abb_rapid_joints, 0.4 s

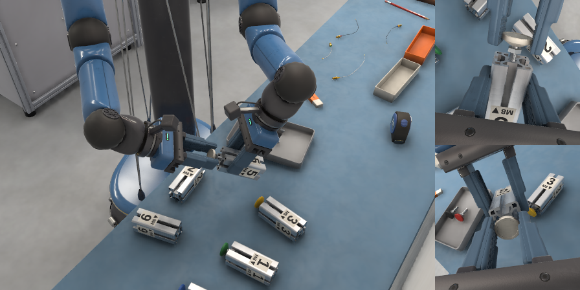R joints -7 31 68 60 -89 111, 611 41 159, -1 87 -49, 99 -8 -15, 29. L joints -1 31 78 31 -106 102, 611 91 136, 0 -50 -86, -100 -1 0, 40. Torso joints 708. Camera 1245 -43 870, -68 11 -73, 16 99 0
T_ROB_R: MoveAbsJ [-6.7,30.5,68.0,60.2,-88.7,110.5], vmax, fine, tool0;
T_ROB_R: g_MoveTo 29.2;
T_ROB_L: MoveAbsJ [-1.4,30.9,78.5,31.4,-105.8,101.5], vmax, fine, tool0;
T_ROB_L: g_MoveTo 39.8;
Set_torso [708.0];

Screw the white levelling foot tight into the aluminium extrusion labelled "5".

T_ROB_R: MoveAbsJ [-6.8,30.1,69.0,59.8,-88.2,164.3], vmax, fine, tool0;
T_ROB_R: g_MoveTo 27.2;
T_ROB_L: MoveAbsJ [-1.4,30.8,78.6,31.3,-105.9,101.4], vmax, fine, tool0;
T_ROB_L: g_MoveTo 0.3;
